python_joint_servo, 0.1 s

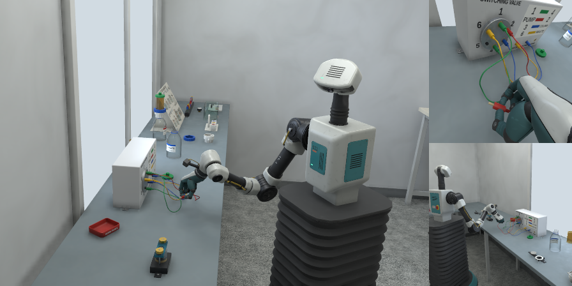R joints 10 23 115 -6 -104 88, 440 -397 70, 27 16 -95, 13 -98 -13, 1, tips 18 35 106, 19 56 107, 7 46 61, -10 44 54, -22 43 49. Torso joints 318. Base. Camera 1118 1148 896, -44 -84 -32, -89 45 5
arm.servo_j([0.179, 0.397, 2.015, -0.098, -1.822, 1.530])
arm.gripper.move(0.001)
arm.move_thumb(0.018, 0.035, 0.106)
arm.move_index(0.019, 0.056, 0.107)
arm.move_middle(0.007, 0.046, 0.061)
arm.move_ring(-0.010, 0.044, 0.054)
arm.move_little(-0.022, 0.043, 0.049)
torso.move(0.318)
base.move(0.000, 0.000, 0.000)

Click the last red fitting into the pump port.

arm.servo_j([0.176, 0.408, 2.011, -0.084, -1.816, 1.537])
arm.gripper.move(0.000)
arm.move_thumb(0.020, 0.047, 0.099)
arm.move_index(0.022, 0.043, 0.099)
arm.move_middle(0.007, 0.045, 0.062)
arm.move_ring(-0.011, 0.044, 0.055)
arm.move_little(-0.022, 0.042, 0.050)
base.move(0.002, -0.008, -0.014)
